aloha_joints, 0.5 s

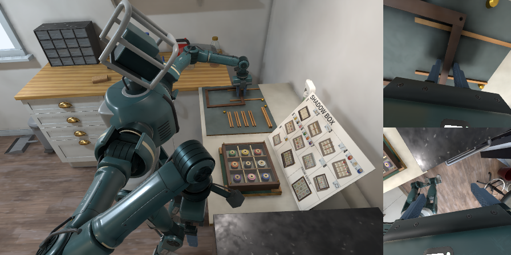R joints 168 79 -133 117 -63 115 -142, 300 -379 309, 0 1 -100, 0 -100 -1, 110. L joints 79 80 -91 74 91 -75 -85, 419 585 31, 4 1 -100, 98 20 4, 30. Torso joints 441. Base. Camera 357 -636 834, -16 73 -67, 98 17 -5
[1.372, 1.399, -1.586, 1.290, 1.595, -1.317, -1.485, 0.27, 2.937, 1.386, -2.329, 2.034, -1.094, 2.003, -2.477, 1.00, 0.441, 0.000, 0.000, 0.000]

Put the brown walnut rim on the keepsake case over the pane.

[1.371, 1.403, -1.586, 1.295, 1.595, -1.316, -1.483, 0.00, 2.937, 1.386, -2.328, 2.034, -1.094, 2.004, -2.477, 1.00, 0.441, 0.000, 0.000, 0.000]
